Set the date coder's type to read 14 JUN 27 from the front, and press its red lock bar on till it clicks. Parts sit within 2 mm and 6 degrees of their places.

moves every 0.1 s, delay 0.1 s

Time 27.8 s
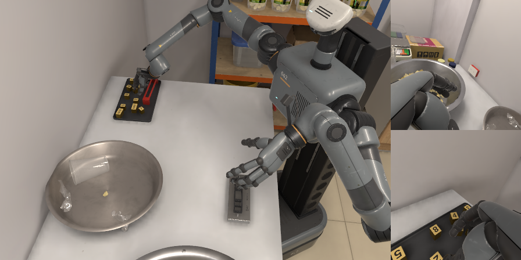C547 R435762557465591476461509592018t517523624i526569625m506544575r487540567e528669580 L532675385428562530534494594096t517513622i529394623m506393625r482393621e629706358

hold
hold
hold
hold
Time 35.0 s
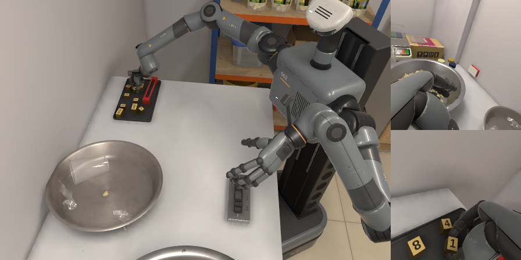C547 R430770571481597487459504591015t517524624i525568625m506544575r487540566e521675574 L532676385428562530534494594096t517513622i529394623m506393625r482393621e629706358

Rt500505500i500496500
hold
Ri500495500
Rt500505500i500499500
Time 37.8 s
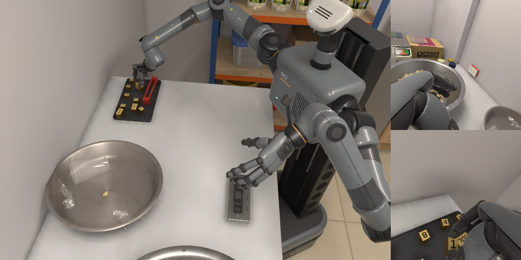C547 R440754557480597486453503588006t516531623i525562625m506545563r486543556e530667581 L532676385428562530534494594096t517513622i529394623m506393625r482393621e629706358

R531500454500494501500
R531501454499494501500e500495498
R532500455499494501500
R532499454500494501500
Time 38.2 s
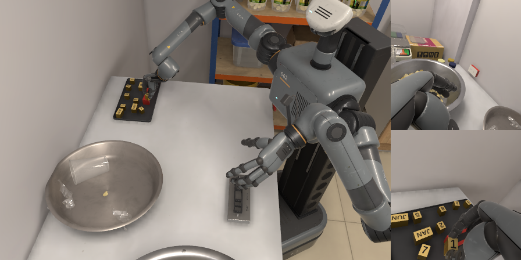C547 R453754537479596484445502584006t516531623i525562625m506545563r486543556e530665580 L532676385428562530534494594096t517513622i529394623m506393625r482393621e628706358

R531500455500494501500
R531500455499494501500
R531501455499494501500
R531500454500494501500t506520494i498480492
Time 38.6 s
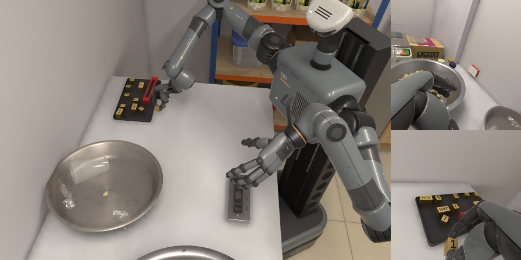C547 R467754518478596481438501578006t516531623i525562625m506545563r486543556e526665576 L532675385428562530534494594096t517513622i529394623m506393625r482393621e628706358

R531500454500494501500e479500477
R531499454499494501500e479500475
R531499454499494501500e478502471
R532500455500494501500e477504467
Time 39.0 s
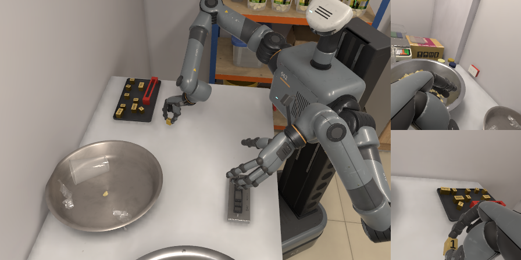C547 R481754498478595479431500573007t517531623i525562625m506545563r486543556e516666565 L532676385428562530533494594096t517513622i529394623m506393625r482393621e629706358

R531500455500494501500e478505463
R531500455499494501500e480506460
R531499454499494501500
R532500455499494501500
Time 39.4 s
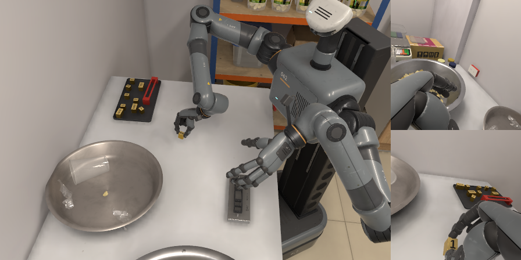C547 R494754478478595477425499566007t517531623i525562625m506545563r486543556e507669548 L532675385428562529533494594096t517513622i529394623m506393625r482393621e628706358

R532500455499494501500
R531500455499494501500
R531499455499494501500
R531499455499494501500
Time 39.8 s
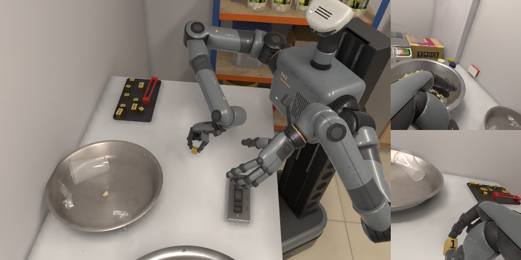C547 R508754459479594474419498559007t517531623i525562625m506545563r486543556e503674526 L532676385428562529533494594096t517513622i529394623m506393625r482393621e628706358

R531500455499494501500
R532500455499493501500
R532499455499493501500e512505451
R531499456499494501500e517495450
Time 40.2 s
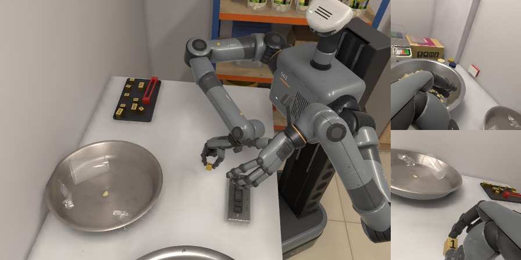C547 R522754439480594472414497551007t517531623i525562625m506545563r486543556e507677504 L532676385428562529533494594096t517513622i529394623m506393625r482393621e628706358

R531499456498494501500e521494452
R531499455498494501500e522503457
R531499457499494501500
R529499458499494501500
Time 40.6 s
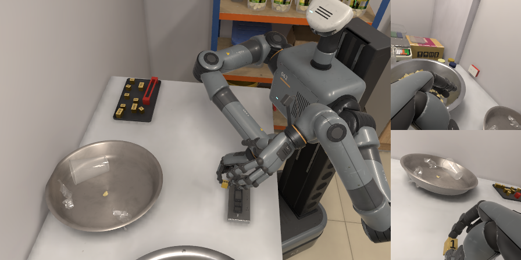C547 R536754419481593469410496544007t517531623i525562625m506545563r486543556e517678484 L532675385428562530533494594096t517513622i529394623m506393625r482393621e629705358

R526501463498494501500
R522502469498495501500
R513506480
R506509491499498500500
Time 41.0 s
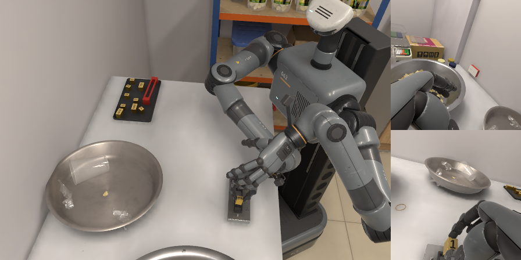C547 R545756406481592466408495538007t517531623i525562625m506545563r486543556e526680474 L532676385428562530533494594096t517513622i529394623m506393625r482393621e629705358

R502507498
hold
R500500500
hold
R499500501
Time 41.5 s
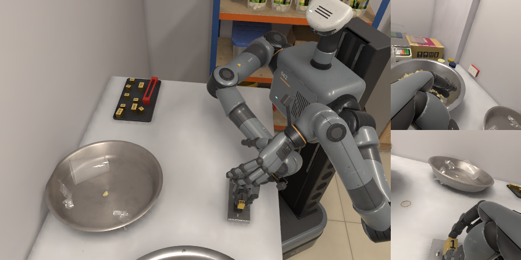C547 R545757405482592466407496537007t517531623i525562625m506545563r486543556e526681473 L532675385428562530534494594096t517513622i529394623m506393625r482393621e629706358

R496500504500501500500
R494501506499502500500
R495505504
R498509502
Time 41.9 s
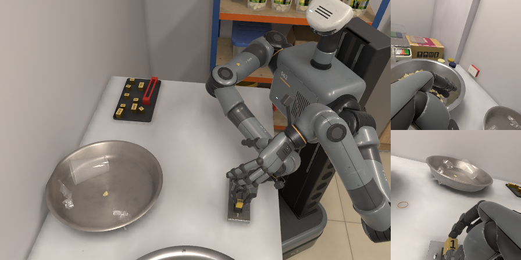C547 R544759407481592465408496539007t517531623i525562625m506545563r486543556e525682474 L532676385428562530534494594096t517513622i529394623m506393625r482393621e629706358

R500509500
R500508500
R500507500
R501505501
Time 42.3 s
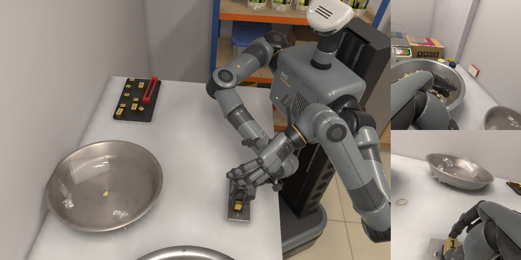C547 R543762407481592465408496539007t517531623i525562625m506545563r486543556e526684474 L532676385428562530534494594096t517513622i529394623m506393625r482393621e629706358

R502503501
R502501502
R502500502501500500500
R502500501502500498500
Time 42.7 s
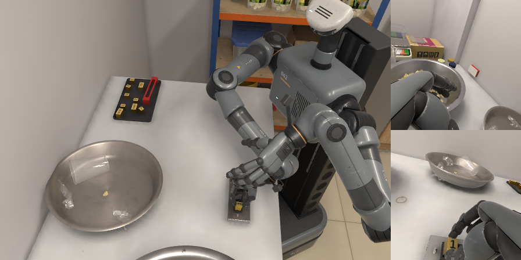C547 R544763407481592466408496539007t517531624i525562625m506545563r486543556e526684474 L532676385428562530534494594096t517513622i529394623m506393625r482393621e629706358

R500501499505500495500
R496503498507500492500
R496504497507500492500
R497504498506500494500
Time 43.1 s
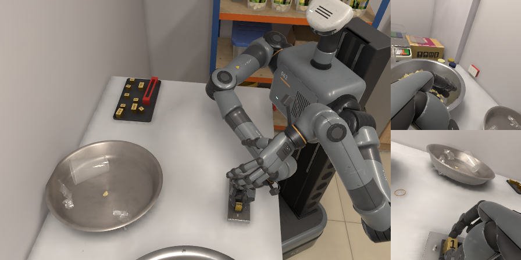C547 R544765407490596474408501539007t517531624i525562625m506545563r486543556e525685474 L532676385428562530534494594096t517513622i529394623m506393625r482393621e629706358

R498504499504500496500
R499503499
R499501500
hold
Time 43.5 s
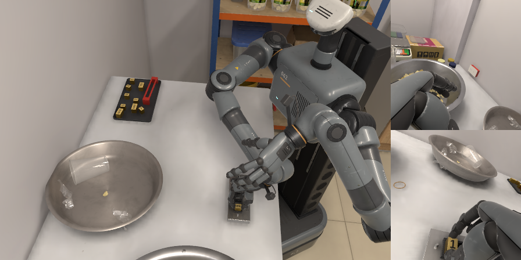C547 R543766406494597478408503539007t517531624i525562625m506545563r486543556e525686475 L532675385428562530534494594096t517513622i529394623m506393625r482393621e629706358

hold
Rt504516495i499485495
Rt501505499i499495499
Rt500499500i500501500
Rt500499500i500501500
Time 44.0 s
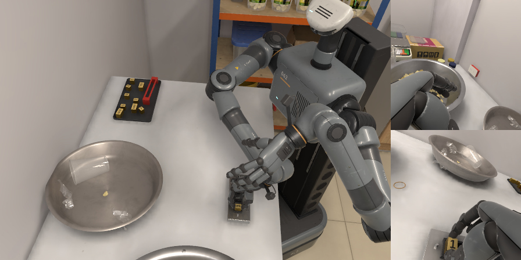C547 R543766406494597477408503539008t517530624i525563625m506545563r486543556e525686475 L532675385427562530534494594096t517513622i529394623m506393625r482393621e629706358

Rt500499500i500502500
Rt500498500i500502500
Rt500495500i500504500m500500502r500499502
Rm500499506r500499505
Rm500500506r500499505
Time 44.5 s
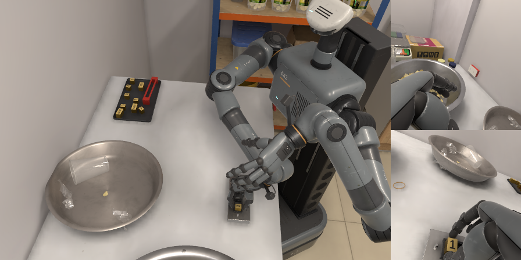C547 R543766407494597477408503539014t517525624i525567625m506545564r486542557e525686475 L532676385428562530534494594096t517513622i529394623m506393625r482393621e629706358

Rt500499500m500500506r500499505
R500499500m500500506r500499505
R500490500r500499504
R499480501t500501500m500499504r500499503
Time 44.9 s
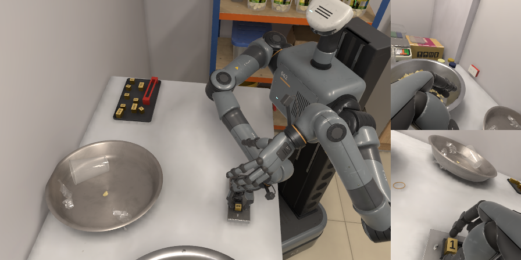C547 R543765407494597477408503539017t517523624i525568625m506544572r487541564e525685475 L532676385428562530534494594096t517513622i529394623m506393625r482393621e629706358

R494473508
R488472517500501500500t500499500i500502500m500500501r500500501e483487518
R479481529500503500500t500499500r500500501e477490529
R472493540i500501500
